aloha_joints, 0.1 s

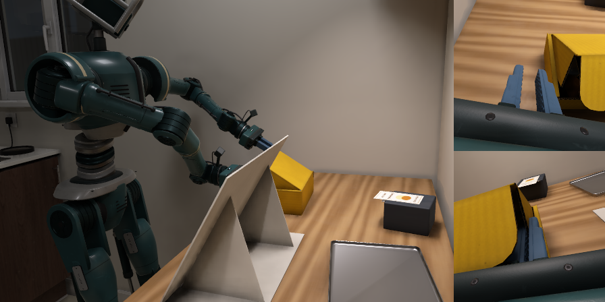R joints 71 -15 -130 76 -2 -99 132, 501 93 99, 100 -4 -6, -4 -100 -6, 2. L joints 6 84 -37 123 -1 -36 73, 473 371 137, 86 -1 -51, -12 -97 -19, 18. Torso joints 490. Base. Camera 806 -1056 431, -33 92 -20, 94 33 -4
[0.104, 1.463, -0.647, 2.145, -0.023, -0.625, 1.278, 0.17, 1.236, -0.259, -2.270, 1.334, -0.029, -1.736, 2.298, 0.02, 0.490, 0.000, 0.000, 0.000]

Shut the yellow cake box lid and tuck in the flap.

[0.252, 1.486, -0.677, 2.145, 0.388, -0.644, 0.860, 0.17, 1.238, -0.255, -2.264, 1.340, -0.021, -1.727, 2.297, 0.00, 0.489, 0.000, 0.000, 0.000]
